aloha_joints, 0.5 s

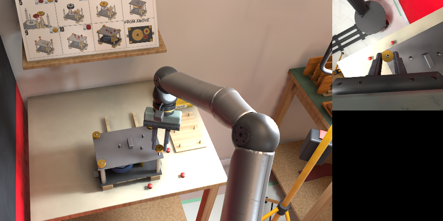R joints 52 39 47 88 -15 84 -142, 496 -143 177, -31 27 -91, 66 75 0, 24. Torso joints 532. Base. Camera -40 268 1100, 52 -41 -74, -56 -82 6
[0.906, 0.688, 0.813, 1.538, -0.255, 1.470, -2.474, 0.22, 0.532, 0.000, 0.000, 0.000]

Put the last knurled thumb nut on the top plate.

[0.902, 0.701, 0.807, 1.546, -0.263, 1.452, -2.473, 0.00, 0.532, 0.000, 0.000, 0.000]
